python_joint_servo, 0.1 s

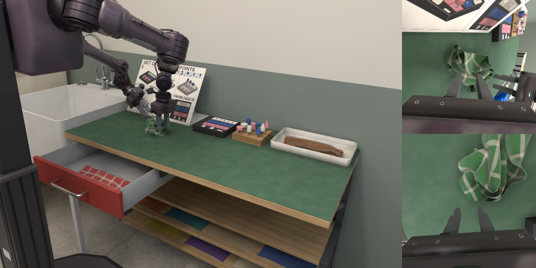R joints 66 16 -94 62 -67 -13 43, 523 -68 875, 0 7 -100, 100 0 0, 35. L joints 61 12 -88 15 -56 46 89, 604 111 882, 5 -77 -64, -11 -64 76, 30. Torso joints 875. Base. Camera -479 -1009 1404, 75 54 -38, 59 -80 2
right.servo_j([1.160, 0.283, -1.633, 1.085, -1.171, -0.220, 0.751])
right.gripper.move(0.035)
left.servo_j([1.061, 0.211, -1.528, 0.258, -0.969, 0.811, 1.547])
left.gripper.move(0.030)
torso.move(0.875)
base.move(0.000, 0.000, 0.000)

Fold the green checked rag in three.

right.servo_j([1.158, 0.281, -1.634, 1.081, -1.168, -0.219, 0.748])
left.servo_j([1.027, 0.227, -1.522, 0.266, -0.848, 0.856, 1.727])
torso.move(0.876)
